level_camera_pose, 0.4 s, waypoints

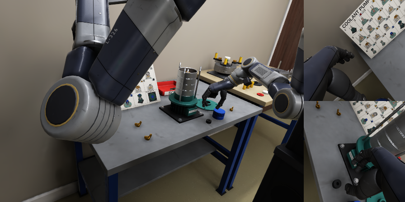R 322 396 820, -5 100 1, -97 -5 22, 40, tips 15 23 125, 24 86 126, 6 70 125, -10 40 67, -21 39 60. L -163 155 589, 0 100 0, 41 0 -91, 96, tips 15 12 123, 21 -106 124, 4 -106 125, -13 -107 122, -28 -104 102. Base. Camera 491, 4 43 90, 100 -8 0
R580599455495600501403495522040t500500500i500500500m500500500r500500500l500500500 L459539397500600500541500409096t500500500i500500500m500500500r500500500l500500500 B500500500

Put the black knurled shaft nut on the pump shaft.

R581609455495600501402495519020t501516495i500486499m500493498r500500498
